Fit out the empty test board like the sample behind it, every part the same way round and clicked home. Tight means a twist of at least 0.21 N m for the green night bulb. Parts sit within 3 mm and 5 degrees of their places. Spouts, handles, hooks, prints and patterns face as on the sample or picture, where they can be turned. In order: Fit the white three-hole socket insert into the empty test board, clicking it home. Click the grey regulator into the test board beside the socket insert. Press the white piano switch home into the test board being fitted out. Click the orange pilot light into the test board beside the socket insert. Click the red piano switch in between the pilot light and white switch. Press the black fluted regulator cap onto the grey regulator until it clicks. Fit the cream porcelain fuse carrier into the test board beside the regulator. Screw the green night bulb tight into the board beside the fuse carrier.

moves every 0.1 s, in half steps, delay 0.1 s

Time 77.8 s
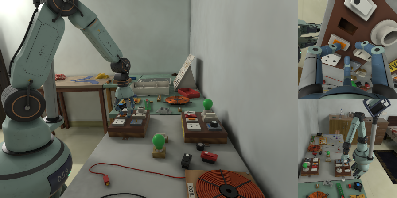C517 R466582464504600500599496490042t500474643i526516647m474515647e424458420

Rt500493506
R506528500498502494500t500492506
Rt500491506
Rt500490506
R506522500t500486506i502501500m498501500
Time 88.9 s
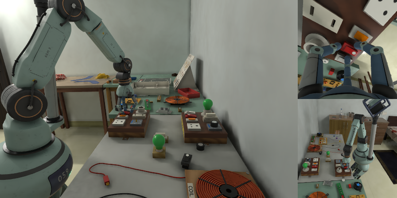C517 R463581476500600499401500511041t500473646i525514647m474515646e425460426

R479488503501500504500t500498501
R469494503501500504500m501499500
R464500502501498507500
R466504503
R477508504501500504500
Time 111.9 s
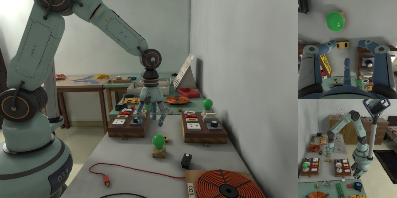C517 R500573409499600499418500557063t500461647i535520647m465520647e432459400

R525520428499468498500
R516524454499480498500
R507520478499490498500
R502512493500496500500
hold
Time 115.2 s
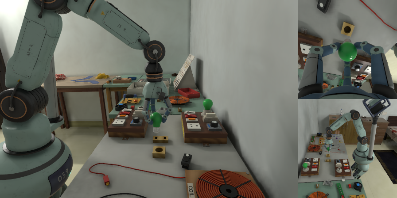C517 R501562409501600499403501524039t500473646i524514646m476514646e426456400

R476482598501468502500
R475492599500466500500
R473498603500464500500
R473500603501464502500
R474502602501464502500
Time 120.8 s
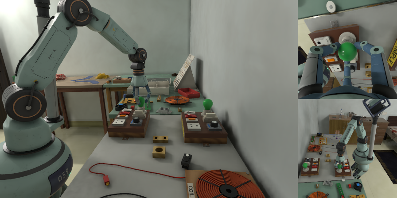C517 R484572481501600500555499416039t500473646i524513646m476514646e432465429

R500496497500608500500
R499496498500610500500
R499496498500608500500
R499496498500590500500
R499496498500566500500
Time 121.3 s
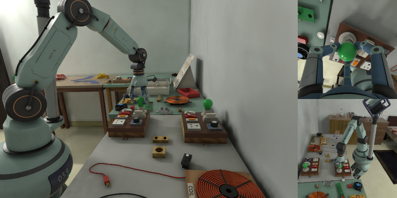C517 R484572481501600500463500407039t500472646i524513646m476513646e432465429

R499496498500536500500
hold
hold
R499496498500500500500t500508497i490496497m508494497
Rt500503499i497499499m503498499
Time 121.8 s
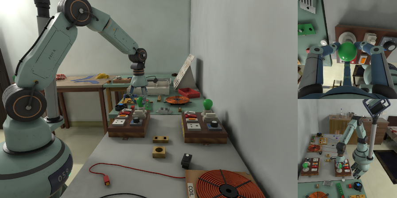C517 R484572481501600500448500415040t500472646i525513646m476513646e432465429

Rt500499500i501501500m499501500
Rt500497500i503502500m497502500
Rt500496500i504502500m496503500
Rt500493500i506504500m494504500
hold
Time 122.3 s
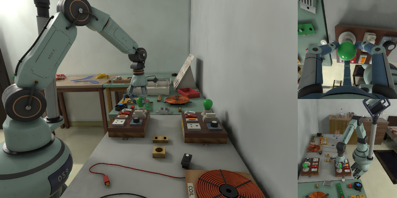C517 R484571481501600500448500414050t500466647i529516646m471516647e431465428

Rt500497500m497502500
R500502500500498500500
R500504500500484500500i500501500
R500506500500468500500
R500504500500456500500
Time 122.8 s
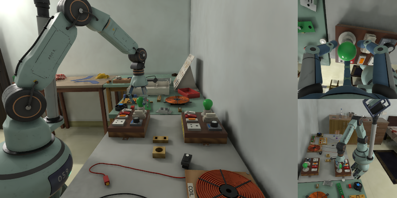C517 R484572481501600500459500409057t500463647i532518646m468518647e432465429

R500500500500442500500
R500500500500420500500
R500500500500404500500
R500500500500394500500
R500500500500394500500
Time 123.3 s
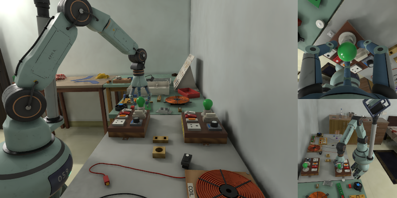C517 R484572481500600500535499406057t500463647i532518646m468518647e432465429

R502500499500396500500
R502500499500394500500
R501500502500394500500
R500500500500392500500
R500500500500394500500
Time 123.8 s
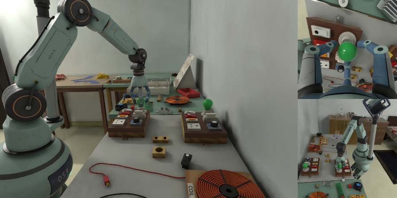C517 R484572481501600500598499480057t500463647i532518646m468518647e432465429

R500500500500392500500
R500500500500394500500
R500500500500394500500
R500500500500392500500
R500500500500392500500
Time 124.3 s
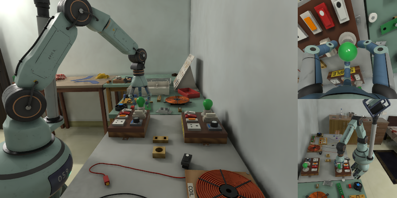C517 R484572481501600500562500579057t500463647i532518646m468518647e432465429

R500500500500392500500
R500500500500392500500
R500500500500394500500
R500500500499394498500
R500500500499394498500
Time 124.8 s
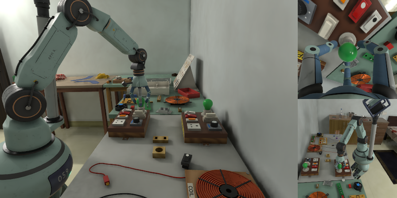C517 R484572481501600500465501594057t500463647i532518646m468518647e432465429

R500500500500392500500
R500500500500394500500
R500500500500394500500
R500500500500394500500
R500500500500394500500
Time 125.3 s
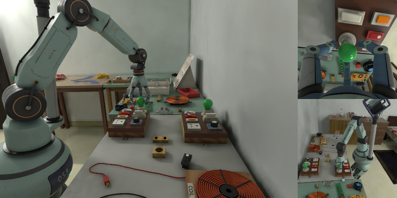C517 R484572481500600500405500530057t500463647i532518646m468518647e432465429

R500500500500392500500
R500500500500396500500
R500500500500414500500
R500500500502436499500
R500500500502464499500
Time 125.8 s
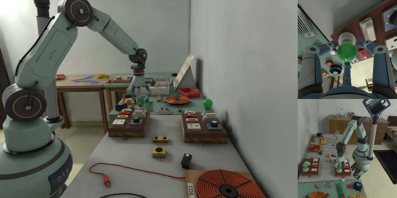C517 R484572481500600500415500447057t500463647i532518646m468518647e432465429

R500498500500490500500
hold
hold
Rt500506500i495497500m505497500
Rt500502500i498499500m502499500
Rt500507499i491495498m509495498
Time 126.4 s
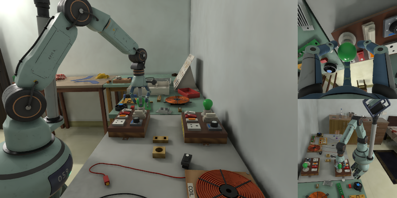C517 R484572481500600500417500444052t500466647i530517646m470517647e432465429

Rt500505500i496498500m504498500
Rm504498500
Rt500504500i498499501m498501501
Rt500499500i497498500
Rt500504499i496498499m505497499
Rt500510496i489493495m513492495
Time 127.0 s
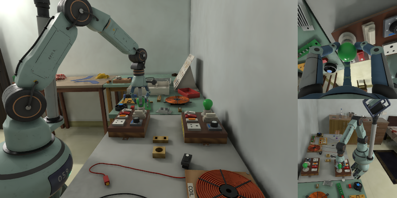C517 R484572481500600500417500444042t500471647i524514647m474515647e432465429

Rt500516494i482489491m520489491
R500500500500504500500t500516494i481489491m520489491
R500498500500524500500m519489491
R500498500500550500500
R500498500500580500500
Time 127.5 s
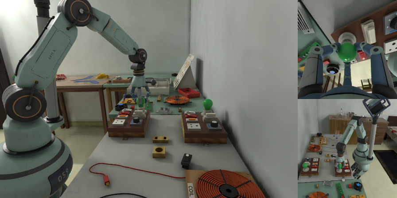C517 R484572481501600500405501468038t500473646i523513646m477514646e432465429

R500498500500600500500
R500498500500608500500
R500498500500608500500
R500498500500608500500
R500498500500610500500
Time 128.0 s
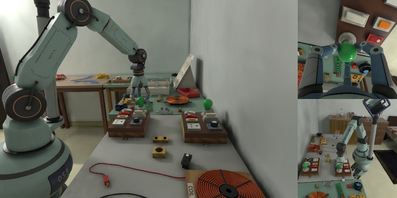C517 R484572481501600500416501555038t500473646i523513646m477514646e432465429

R500498500500610500500
R500496500501610502500
R502496499501610502500
R502496499500612500500
R500496500500608500500
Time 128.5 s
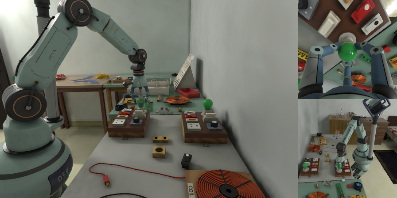C517 R484573481501600500506500600038t500473646i523514646m477515646e432465429

R500496500500610500500
R500496497500612500500
R499496498500608500500i481489491m517487491
R499496498501608502500
R500496497502610499500
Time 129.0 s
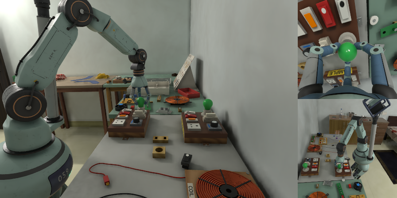C517 R484573481500600500589500546038t500473646i523514646m477514646e432465429

R500496497500610500500
R499494498500608500500
R499494498500608500500
R499494498500610500500
R499494498500610500500
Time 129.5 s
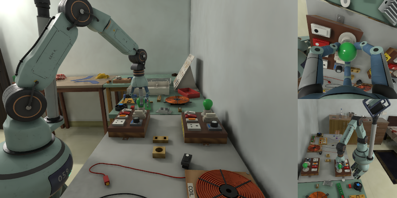C517 R484573481500600500585499447038t500473646i523513646m477514646e432466429

R499494498500610500500
R499494498500610500500
R499494498500610500500
R499494498500610500500
R499494498500608500500
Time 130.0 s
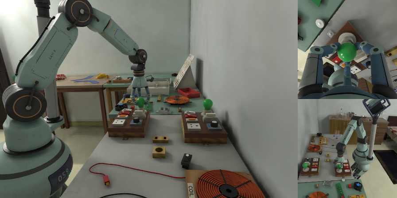C517 R484573481500600500498500400038t500473646i523513646m477514646e432466429

R499494498500590500500
R500492500500566500500
R500492500500536500500
hold
hold
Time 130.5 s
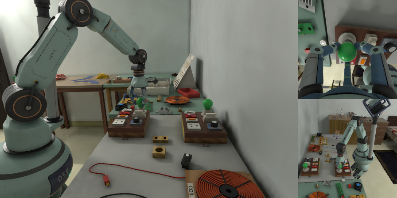C517 R484573481500600500449500414038t500473646i523513646m477514646e432465429

Rt500512496i485493494m513490494
R500492500500502500500t500504498i495498498m504496498
Rt500499500i501500500m499500500
Rt500497500i503501500m497501500
Rt500495500i504502500m496502500
Rt500492500i507504500m494503500
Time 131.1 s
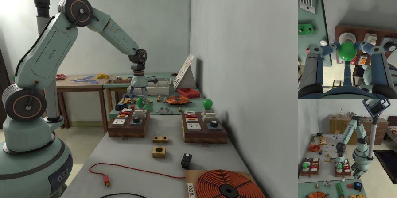C517 R484572481501600500449500414045t500470647i526514647m474516647e432465429

R499502498m494503500
Rt500497500i503503500m496502500
R500502500500496500500m499500500
R500502500500484500500
R500504500500470500500
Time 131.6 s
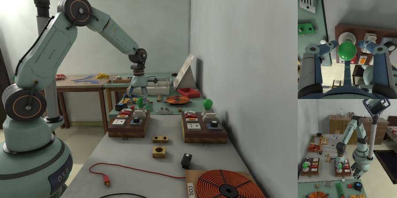C517 R484572481501600500451500413057t500463647i532518647m468519647e432465429

R500504500500462500500
R500502500499454498500
R500500500499440498500
R500500500500426500500
R500500500500418500500
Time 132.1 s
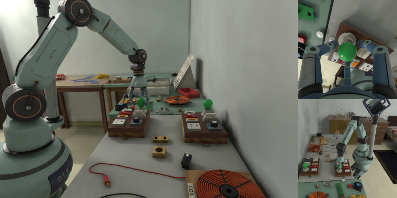C517 R484573481501600500495500400057t500463647i531519647m468518647e432465429

R500500500500418500500
R500498500500432500500
R500498500500452500500
R500500500500474500500
hold
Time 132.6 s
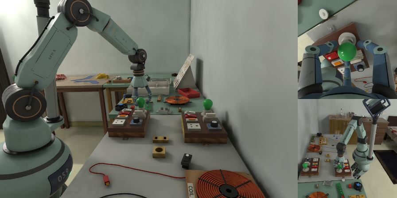C517 R484573481501600500554499416057t500463647i531519647m468518647e432465429

R500500500500498500500
hold
hold
Rt500506500i495497500m505497500
Rt500502500i498499500m502499500
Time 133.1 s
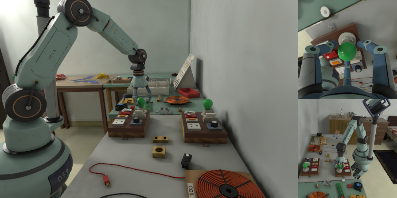C517 R484573481501600500555499416055t500465647i531518647m469518647e432465429

Rt500507498i491495497m509495497
Rt500505500i496497500m504497500
hold
Rt500499501i501500501m499500501
Rt500505498i492496497m508496497
Rt500511495i484491493m515492493
